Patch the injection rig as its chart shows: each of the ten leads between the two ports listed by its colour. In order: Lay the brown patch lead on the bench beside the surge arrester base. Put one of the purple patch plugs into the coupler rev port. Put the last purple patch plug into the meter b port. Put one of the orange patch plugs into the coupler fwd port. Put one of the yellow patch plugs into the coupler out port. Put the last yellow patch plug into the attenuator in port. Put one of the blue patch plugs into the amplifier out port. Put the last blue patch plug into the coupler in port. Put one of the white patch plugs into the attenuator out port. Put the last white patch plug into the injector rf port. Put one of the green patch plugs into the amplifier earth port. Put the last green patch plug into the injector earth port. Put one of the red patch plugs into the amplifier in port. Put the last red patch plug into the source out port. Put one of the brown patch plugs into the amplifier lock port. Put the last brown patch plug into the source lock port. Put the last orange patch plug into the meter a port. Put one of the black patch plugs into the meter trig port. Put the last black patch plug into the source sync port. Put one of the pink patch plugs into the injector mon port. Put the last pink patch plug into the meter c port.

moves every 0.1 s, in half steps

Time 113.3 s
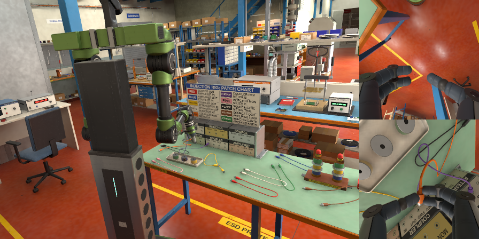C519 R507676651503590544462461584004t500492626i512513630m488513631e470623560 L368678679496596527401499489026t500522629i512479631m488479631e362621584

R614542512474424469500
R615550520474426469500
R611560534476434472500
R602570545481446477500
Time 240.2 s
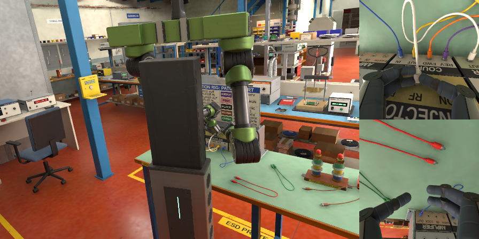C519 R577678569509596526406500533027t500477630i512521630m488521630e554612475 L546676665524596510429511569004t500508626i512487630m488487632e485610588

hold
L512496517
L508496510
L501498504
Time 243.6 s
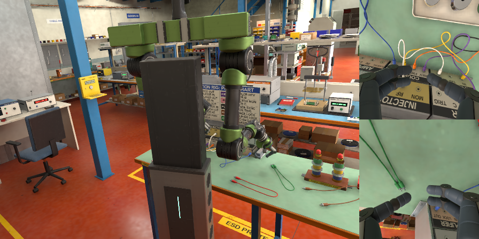C519 R610683584504596526401500517027t500477630i512521630m488521630e543620498 L521665652519596518414508550026t500522629i512479631m488478631e468620572

R622542546502482499500 L360532462502446506500
R595554535502486499500 L360536464503444508500
R562562521501490497500 L360538464503444508500
R531560510 L365538466503446508500
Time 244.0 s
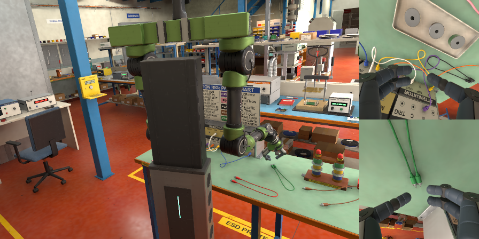C519 R626691590502596527400500509027t500477630i512521630m488521630e549622512 L499671646510597524402504521026t500522629i512479631m488478631e458622563

R510548503 L375536469505450507500
R500532500 L391532472504456505500
R497516499 L410526479504464505500
R497506499500500500500 L430520482501472504500
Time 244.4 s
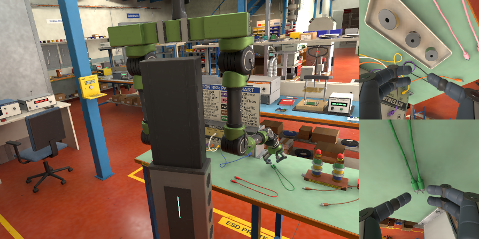C519 R626697590503596527400500508027t500477630i512521630m488521630e551623514 L481677642501596527400502497026t500522629i512479631m488478631e452623556

L451514487501480504500
L470508492501486504500
L483504495
hold
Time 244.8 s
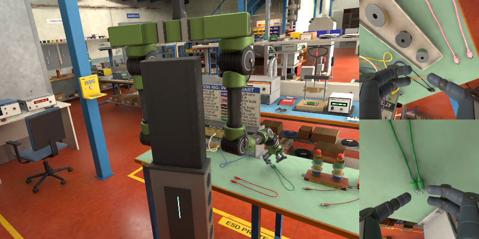C519 R626697590502596527400500508027t500477630i512521630m488521630e551623514 L476678641497596528401500489026t500522629i512479631m488478631e450623554

hold
hold
R497500503
R494500508500498500500
R491500518500496500500
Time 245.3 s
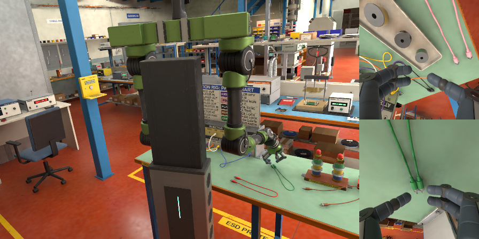C519 R626697591502596527400500508027t500477630i512521630m488521630e551623514 L476678641497596528401500489026t500522629i512479631m488478631e450623554

R488502527500492500500
R482504538500490500500
R477508548500488500500
R475516551500488500500
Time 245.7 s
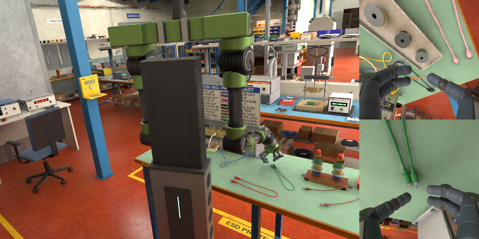C519 R623698598501596527400500502027t500477630i512521630m488521630e553623516 L476678641497596528401500489026t500522629i512479631m488478631e450623554

R479526548500490500500
R483534531
R491534518502496499500
R495530504
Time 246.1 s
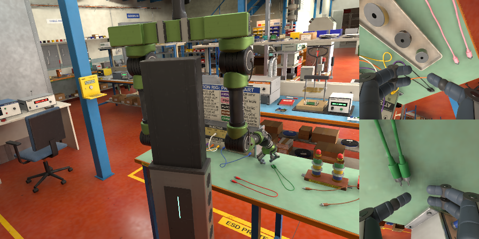C519 R620704603500596527400500499027t500477630i512521630m488521630e556623520 L476678641497596528401500489026t500522629i512479631m488478631e450623554

R499522498
R500512494
R499504490i500500501
R496502482
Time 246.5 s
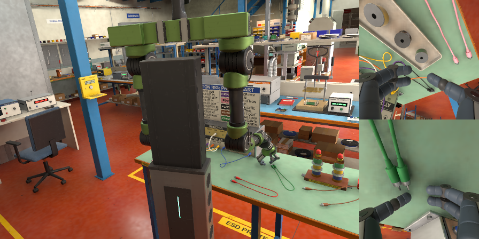C519 R620705603500596528400500498026t500478629i512520629m488521630e556623520 L476678641497596528401500489026t500522629i512479631m488478631e450623554

R493502475
R488502470
R481502469i500502502
R474502469i500503503
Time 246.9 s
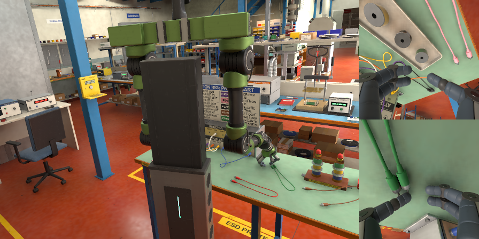C519 R619705599500596528400500498026t500478629i512519629m488521630e554623517 L476678641497596528401500489026t500522629i512479631m488478631e450623554

R470502470
R471502472i500504503
R472502476
R478504478i500505503
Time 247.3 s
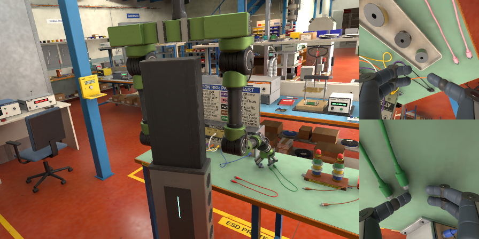C519 R615705595500596528400501498026t500478629i512519630m488521630e551623513 L476678641497596528401500489026t500522629i512479631m488478631e450623554

R484502484
R490498489i500506504
R495492493
R500482494
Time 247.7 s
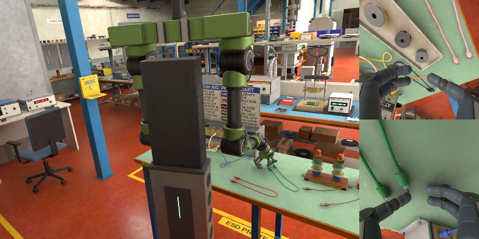C519 R613705593500596528400500498027t500478629i512522632m488521630e550622511 L476678641497596528401500489026t500522629i512479631m488478631e450623554

R504470494
R505462490i500501500
R505460485i500498498
R502468482i500497497
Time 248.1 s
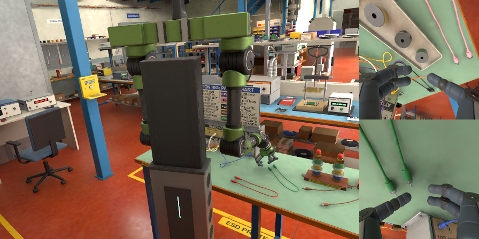C519 R614699592500596528400500498028t500478629i512523632m488521630e548622509 L476678641497596528401500489026t500522629i512479631m488478631e450623554

R501478485
hold
R501494496i500499500
hold
hold
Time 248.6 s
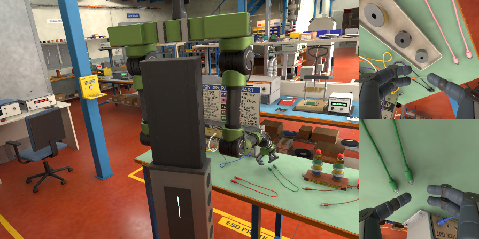C519 R614697591500596528400500498027t500478629i512521631m488521630e547622508 L476678641497596528401500489026t500522629i512479631m488478631e450623554

hold
hold
R504494492500498500500
R508488487
R518488473501494502500
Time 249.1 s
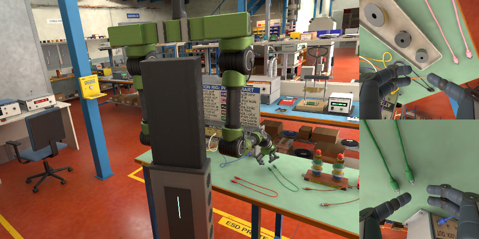C519 R615697590500596528400500498027t500478629i512521631m488521630e547622507 L476678641497596528401500489026t500522629i512479631m488478631e450623554

R523494462498490501500
R523502462500490500500
R517508471500492500500
R509508482
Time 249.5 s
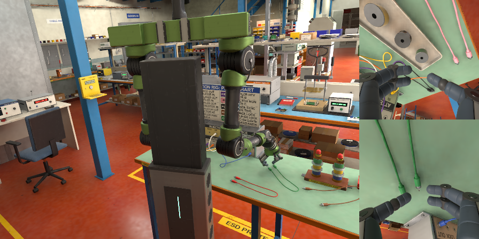C519 R618696585498596527400500493027t500478629i512521631m488521630e544622507 L476678641497596528401500489026t500522629i512479631m488478631e450623554

hold
hold
hold
R499510498
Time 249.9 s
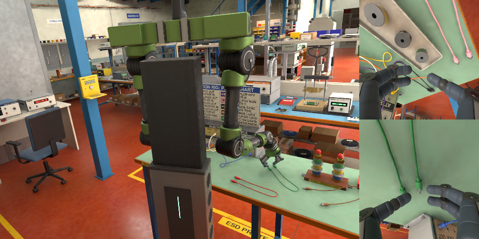C519 R619697584497596527400500492027t500478629i512521631m488521630e544622507 L476678641497596528401500489026t500522629i512479631m488478631e450623554

R497524499
R498538501
R498544501
R500540500
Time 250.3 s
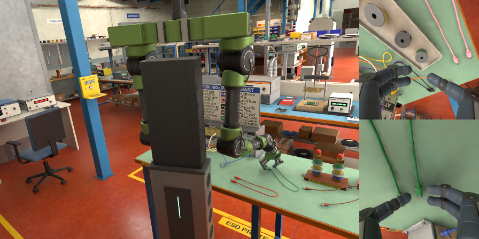C519 R619703584497596527400500492027t500478629i512521631m488521630e545622508 L476678641497596528401500489026t500522629i512479631m488478631e450623554

R499530498
R499516498
hold
R499506496499498498500
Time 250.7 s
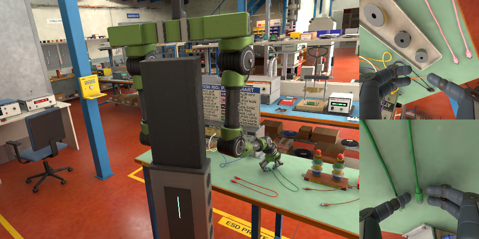C519 R619705584498596528400500492027t500478629i512521629m488521630e546622509 L475678641497596528401500489026t500522629i512479631m488478631e450623554

hold
hold
Ri500501502
Rt500505500i500496502m500495500
hold
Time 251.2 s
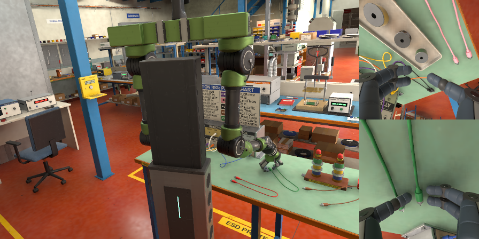C519 R619705584498596527400500491023t500480629i512520629m488520630e546622509 L476678641497596528401500489026t500522629i512479631m488478631e450623554

hold
Rt500505500i500496501m500495500
Rt500505500m500495500
R499504498i500497501
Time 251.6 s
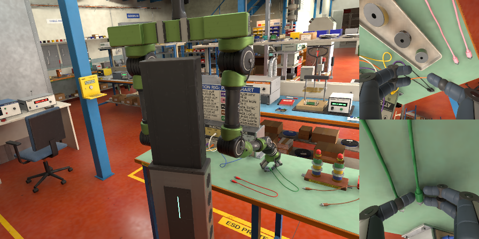C519 R619705584498596527400500491012t500486629i512515629m488514630e546622509 L476678641497596528401500489026t500522629i512479631m488478631e450623554

Rt500504500i500497501m500495500
Rt500504501i500497502m500495500
Rt500499501i500497502m500501500
Rt500500499i500501501m500499499
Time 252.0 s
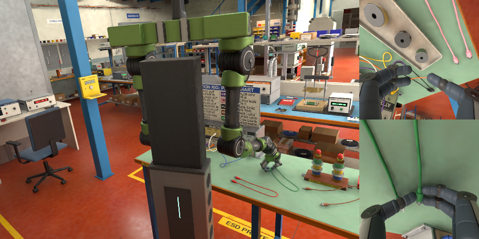C519 R619705584498596527400500491009t500487630i512513630m488513631e546622509 L476678641497596528401500489026t500522629i512479631m488478631e450623554

Rt500509494i500495498m500493496
Rt500517487i500489494m500486492
Rt500522482i500485491m500482488
Rt500519485i500484491
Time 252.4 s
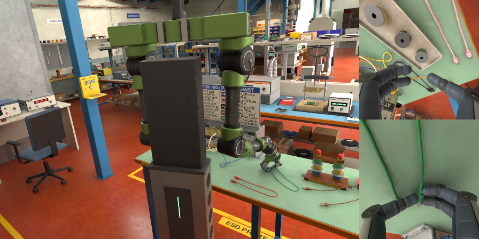C519 R619705584498596527400500491005t500491625i512513629m488512631e546622509 L476678641497596528401500489026t500522629i512479631m488478631e450623554

hold
hold
hold
hold
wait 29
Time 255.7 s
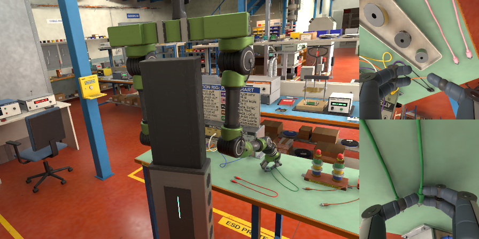C519 R619705584498596527400500491004t500491625i512513629m488512631e546622509 L476678641497596528401500489026t500522629i512479631m488478631e450623554

R501492497
R499480498
R495456498
R483434495501502502500t500515490i500487493m500484490
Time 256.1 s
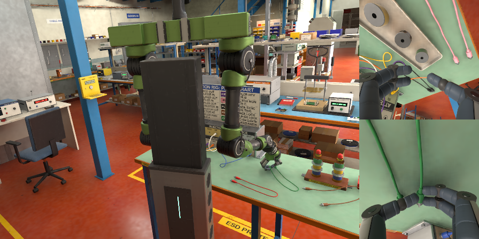C519 R619702584498596527400500491004t500491625i512513629m488512631e545622509 L476678641497596528401500489026t500522629i512479631m488478631e450623554

R461414490499506503500t500512493i500489494m500486492
R433402485496510506500
R405398482494512506500t500513492m500485492
R384402477493516509500t500515490i500487493m500484490
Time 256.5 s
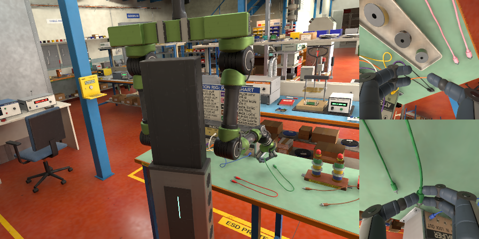C519 R608686582497597525400498497004t500491626i512513629m488512631e541620501 L476678641497596528401500489026t500522629i512479631m488478631e450623554

R371410475493518509500t500517488i500485491m500482489
R362418474495520510500t500518487i500484491m500481488
R356426482498522511500
R354438496500524511500
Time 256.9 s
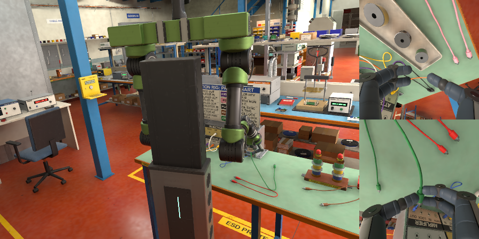C519 R586673579495597523401493508004t500491626i512513630m488512631e543616487 L476678641497596528401500489026t500522629i512479631m488478631e450623554

R368464535501526510500
R387492577505530507500
R414520617506530504500
R434538639505530502500
